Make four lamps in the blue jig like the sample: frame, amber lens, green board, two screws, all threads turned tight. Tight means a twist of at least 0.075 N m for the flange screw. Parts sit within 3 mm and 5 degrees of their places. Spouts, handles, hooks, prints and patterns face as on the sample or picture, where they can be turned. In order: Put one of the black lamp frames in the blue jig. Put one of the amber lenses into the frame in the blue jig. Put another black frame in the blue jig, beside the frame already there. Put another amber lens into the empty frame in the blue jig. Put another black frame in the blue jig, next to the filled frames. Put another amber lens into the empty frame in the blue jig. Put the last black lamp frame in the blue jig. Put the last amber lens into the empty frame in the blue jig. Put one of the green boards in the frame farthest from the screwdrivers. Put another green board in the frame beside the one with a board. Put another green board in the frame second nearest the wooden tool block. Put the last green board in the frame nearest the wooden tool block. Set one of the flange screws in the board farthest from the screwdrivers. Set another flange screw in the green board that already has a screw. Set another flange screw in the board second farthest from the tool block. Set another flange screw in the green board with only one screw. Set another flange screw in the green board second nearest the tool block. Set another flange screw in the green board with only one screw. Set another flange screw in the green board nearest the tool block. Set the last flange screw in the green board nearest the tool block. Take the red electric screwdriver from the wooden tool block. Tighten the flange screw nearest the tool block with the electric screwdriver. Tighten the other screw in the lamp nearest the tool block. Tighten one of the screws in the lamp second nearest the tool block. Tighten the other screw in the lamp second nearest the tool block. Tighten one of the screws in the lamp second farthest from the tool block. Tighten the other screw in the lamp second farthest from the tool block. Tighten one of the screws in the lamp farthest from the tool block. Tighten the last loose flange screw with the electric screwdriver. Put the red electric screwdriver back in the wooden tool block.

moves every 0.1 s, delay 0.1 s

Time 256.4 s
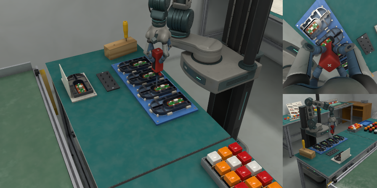C538 R521666527500600500448500586035t500473656i526500657m500527656r472500657e554579588

Ri466492480m501472485r534492480
R500503500i466492480m501472485r534492480
R500503500500501500500i466492480m501472485r534492480
Ri466492480m501472485r534492480
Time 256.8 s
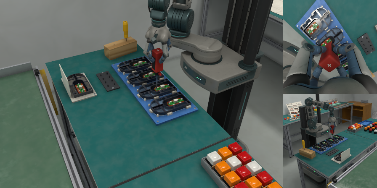C538 R521666527500600500449500586035t500473656i526500657m500527656r472500657e554579588

Ri466492480m501472485r534492480
Ri466492480m501472485r534492480
R500503501501501500500i466492480m501472485r534492480
Ri466492480m501472485r534492480
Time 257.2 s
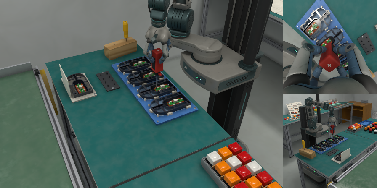C538 R520666527500600500450500587035t500473656i526500657m500527656r472500657e554579588

Rt500520491i466492480m501472485r534492480
R500503500t500521490i466492480m501472485r534492480
R500503500500501500500i466492480m501472485r534492480
Ri466492480m501472485r534492480
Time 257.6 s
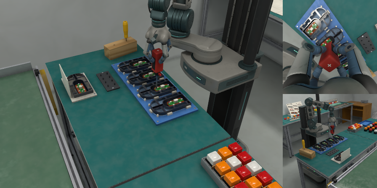C538 R520666527500600500451500587035t500473656i526500657m500527656r472500657e553579588

Ri466492480m501472485r534492480
Ri466492480m501472485r534492480
R500503501500501500500i466492480m501472485r534492480
Ri466492480m501472485r534492480
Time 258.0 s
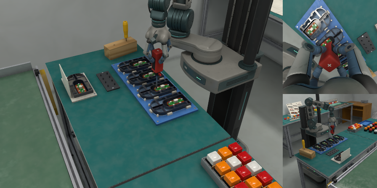C538 R520666527500600500451500587035t500473656i526500657m500527656r472500657e553579588

Ri466492480m501472485r533492480
Ri466492480m501472485r533492480
Ri466492480m501473485r533492480
Ri466492480m501473485r533492480
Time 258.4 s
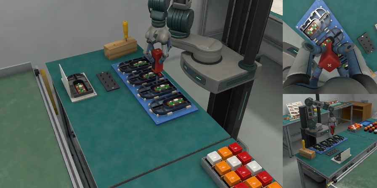C538 R520666527500600499451500587035t500473656i526500657m500527656r472500656e554579588

R500499500500501500500i466492480m501473485r533492480
R500499500500501500500i466492480m501473485r533492480
Ri466492479m501473485r533492480
Ri465492479m501473485r533492480
Ri466492479m501473485r533492480
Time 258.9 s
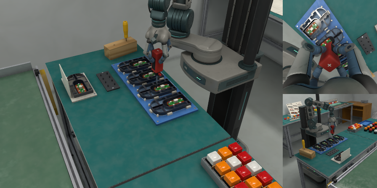C538 R520666527500600500450500586035t500473656i526500657m500527656r472500656e554579588

R500499500500499500500i466492480m501473485r533492481
R500499500500491500500i466492480m501473485r533492481
R500499500500485500500i465492479m501473485r533492480
R500499500500483500500i465492479m501473485r533492480
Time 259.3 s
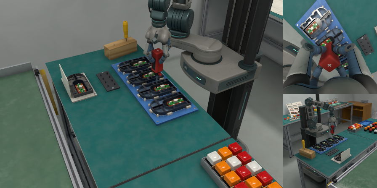C538 R520666527500600500444500583035t500473656i526500657m500527656r472500656e554579588

R500498500500486500500i465492479m501473485r533492480
R500494500500493500500i465492479m501473485r533492480
R501489501i465492479m501473485r533492480
R504486502i466492479m501473485r533492480
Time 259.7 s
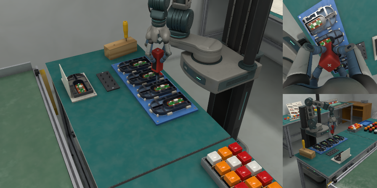C538 R520665527500600500429500571035t500473656i526500657m500527656r472500656e554579588

R511487505500503500500i466492479m501473485r533492480
R520492510500506499500i465492479m501473485r533492480
R526497514500507499500i465492479m501473485r533492480
R527499515501507500500i465492479m501473485r533492480
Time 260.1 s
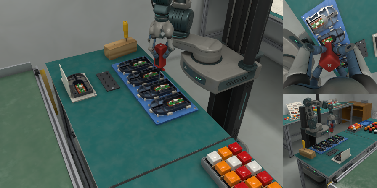C538 R525661529500600499432500574035t500473656i526500657m500527656r472500656e556580593

R524500512501506500500i465492480m501473486r533492481
R516502507500504499500i465492480m501473486r533492481
R508503504500502499500i465492479m501473485r533492481
Ri465492479m501473486r533492481
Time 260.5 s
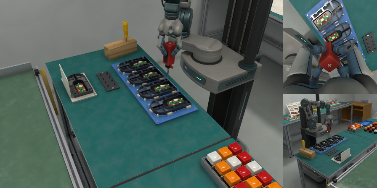C538 R535661534500600500439500579035t500473656i526500657m500527656r472500656e558581601

Ri465492479m501473486r533492481
Ri465492479m501473486r533492481
Ri465492479m501473486r533492481
Ri465492479m502473486r533492481
Ri465492479m502473486r533492481
Ri465492479m502473486r533492481
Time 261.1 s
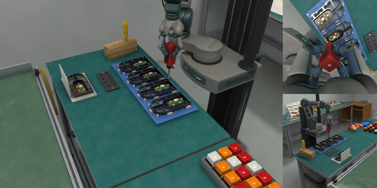C538 R535662535500600500439500579035t500473656i526500657m500527656r472500656e558581602

Ri465492479m502473486r533492481
Ri465492479m502473486r533492481
Ri465492479m502473486r533492481
R500500499i465492479m502473486r533492481
R500502499500502500500i465492479m502473486r533492481
R500505499500504500500i465492479m502473486r533492481
R500506500500504500500i465492479m502473486r533492481
R500506500500503500500i465492479m502473486r533492481
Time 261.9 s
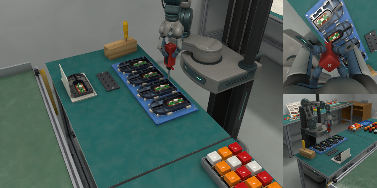C538 R535664534500600500442500582035t500473656i526500657m500527656r472500656e557581601

R500505500500503500500i465492479m502473486r533492481
R500504500i465492479m502473486r533492481
R500503500i465492479m502473485r533492481
Ri466492479m502473485r533492481
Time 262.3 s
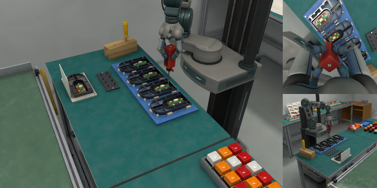C538 R535665534500600500445500583035t500473656i526500657m500527656r472500656e557581600

R500504500500501500500i466492480m502473486r533492481
Ri466492480m502473486r533492481
Ri466492480m502473486r533492481
Ri466492480m502473485r533492481
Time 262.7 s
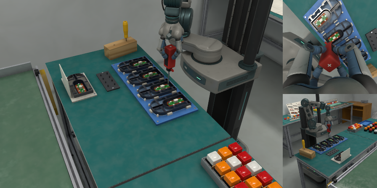C538 R535666534500600500446500584035t500473656i526500657m500527656r472500656e557581600

Ri466492480m502473486r533492481
R500504501500501500500i466492480m502473486r533492481
Ri466492480m502473486r533492481
Ri466492480m502473486r533492481
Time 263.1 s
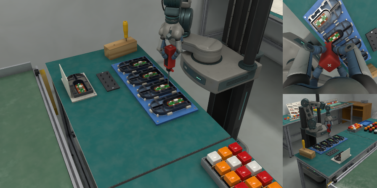C538 R535666534500600499446500584035t500473656i526500657m500527656r472500656e557581600

Ri466492480m502473486r533492481
R500503501501501500500i466492480m502473486r533492481
Ri466492480m502473486r533492481
R500503500500501500500i466492480m502473486r533492481
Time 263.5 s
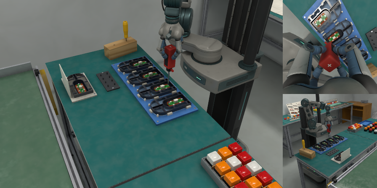C538 R535666534500600500447500585035t500473656i526500657m500527656r472500656e557581600

Ri466492480m502473486r533492481
R500503501i466492480m502473486r533492481
Ri466492480m502473486r533492481
Ri466492480m502473486r533492481
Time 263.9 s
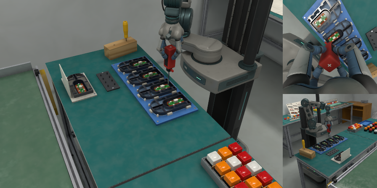C538 R535666534500600500448500585035t500473656i526500657m500527656r472500656e557581600

R500503501500501500500i466492480m502473486r533492481
Ri466492479m502473485r533492481
Ri466492479m502473485r533492481
R500503500i466492480m502473486r533492481
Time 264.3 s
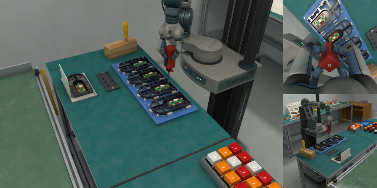C538 R535666534500600499448500586035t500473656i526500657m500527656r472500656e557581600

R500503500501501500500i466492480m502473486r533492481
Ri466492480m502473486r533492481
R500503501500501500500i466492480m502473486r533492481
Ri466492479m502473485r533492481
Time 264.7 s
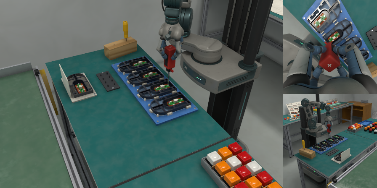C538 R535666534500600500449500586035t500473656i526500657m500527656r472500656e557581600

R500503501i466492480m502473486r533492481
Ri466492480m502473486r533492481
Ri466492480m502473486r533492481
R500503501500501500500i466492479m502473485r533492481
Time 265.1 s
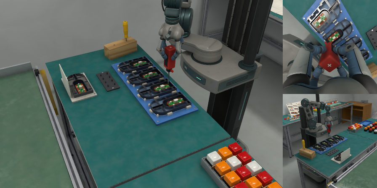C538 R535666534500600500450500586035t500473656i526500657m500527656r472500656e557581600

Ri466492479m502473485r533492481
Ri466492480m502473486r533491481
R500503500501501500500i466492480m502473486r533491481
Ri466492480m502473486r533491481
